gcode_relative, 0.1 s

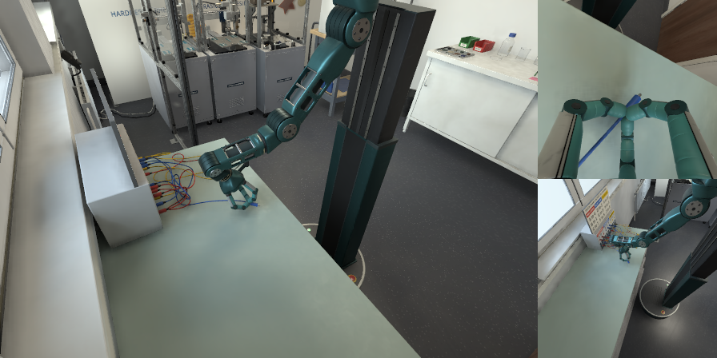R 414 1 30, -44 39 -81, 28 91 29, 2, tips 0 -10 136, 6 3 133, -10 6 136. Base. Camera 753 685 792, -40 -65 -64, -86 50 2

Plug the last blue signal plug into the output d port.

G91 G1 X0.0 Y0.0 Z0.0 A0.0 B0.0 C0.0 S0.0
M100 (thumb) 0.0 2.1 -0.9
M100 (index) -2.2 -1.1 -1.1
M100 (middle) 1.2 -0.1 -1.8
